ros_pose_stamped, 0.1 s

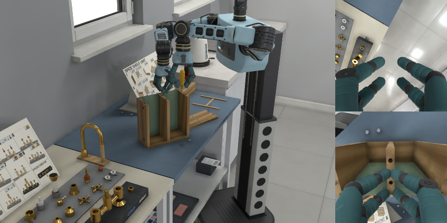R 440 -21 1105, 0 0 -100, 99 16 0, 0, tips 19 -7 130, 19 6 130, -19 10 131, -19 -10 131. L 473 327 1271, 8 18 -98, -96 28 -3, 18, tips 19 17 131, 19 -17 131, -19 -17 131, -19 17 131. Base. Camera 1009 1743 1869, -29 -86 -43, -95 32 0
right_pose: {position: {x: 0.4404, y: -0.0206, z: 1.1054}, orientation: {x: -0.647, y: -0.762, z: 0.001, w: 0.000}}
right_gripper: {position: 0.0000}
right_thumb: {thumb_x: 0.0186, thumb_y: -0.0072, thumb_z: 0.1302}
right_index: {index_x: 0.0186, index_y: 0.0060, index_z: 0.1302}
right_middle: {middle_x: -0.0186, middle_y: 0.0099, middle_z: 0.1315}
right_ring: {ring_x: -0.0186, ring_y: -0.0100, ring_z: 0.1314}
left_pose: {position: {x: 0.4735, y: 0.3269, z: 1.2711}, orientation: {x: -0.597, y: 0.796, z: 0.045, w: 0.087}}
left_gripper: {position: 0.0178}
left_thumb: {thumb_x: 0.0186, thumb_y: 0.0169, thumb_z: 0.1311}
left_index: {index_x: 0.0186, index_y: -0.0171, index_z: 0.1314}
left_middle: {middle_x: -0.0186, middle_y: -0.0172, middle_z: 0.1314}
left_ring: {ring_x: -0.0186, ring_y: 0.0174, ring_z: 0.1311}
base: {forward: 0.0000, left: 0.0000, turn_left: 0.000}

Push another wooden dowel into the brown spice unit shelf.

right_pose: {position: {x: 0.4400, y: -0.0210, z: 1.0988}, orientation: {x: -0.647, y: -0.762, z: 0.001, w: 0.000}}
right_thumb: {thumb_x: 0.0186, thumb_y: -0.0046, thumb_z: 0.1294}
right_index: {index_x: 0.0186, index_y: 0.0029, index_z: 0.1288}
right_middle: {middle_x: -0.0186, middle_y: 0.0036, middle_z: 0.1286}
right_ring: {ring_x: -0.0186, ring_y: -0.0037, ring_z: 0.1286}
left_pose: {position: {x: 0.4734, y: 0.3268, z: 1.2711}, orientation: {x: -0.597, y: 0.796, z: 0.045, w: 0.087}}
left_gripper: {position: 0.0172}
left_thumb: {thumb_x: 0.0186, thumb_y: 0.0162, thumb_z: 0.1312}
left_middle: {middle_x: -0.0186, middle_y: -0.0172, middle_z: 0.1317}
left_ring: {ring_x: -0.0186, ring_y: 0.0172, ring_z: 0.1313}
base: {forward: 0.0001, left: 0.0000, turn_left: 0.000}
